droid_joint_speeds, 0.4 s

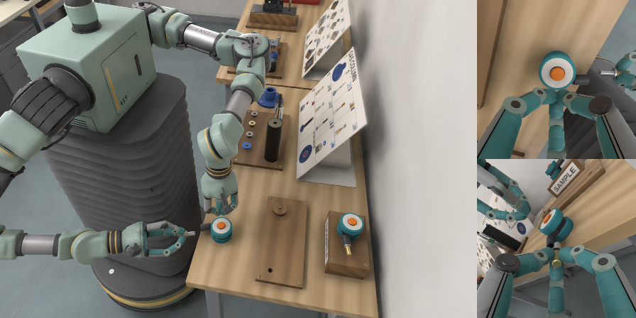R joints -42 39 -5 125 -15 10 -158, 313 -224 33, 85 51 -13, -1 -22 -97, 5, tips 0 -11 146, 10 6 145, -8 5 145. L joints 91 -9 -103 87 -115 89 -49, 406 -153 96, 1 -4 -100, -48 -88 3, 0, tips 0 8 146, 7 -4 147, -6 -4 147. Torso joints 328. Base. Camera 606 -632 836, -21 66 -72, 95 31 1

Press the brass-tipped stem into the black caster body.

[0.02, -0.15, 0.05, -0.15, -0.26, 0.29, 0.03, 1.00, 0.000, 0.000, 0.000, 0.000, 0.000, 0.000, 0.000, 0.000, 0.000, -0.03, -0.09, -0.04, -0.16, 0.03, 0.03, -0.09, 1.00, 0.000, 0.000, 0.000, 0.000, 0.000, 0.000, 0.000, 0.000, 0.000, 0.002, 0.000, 0.000, 0.000]
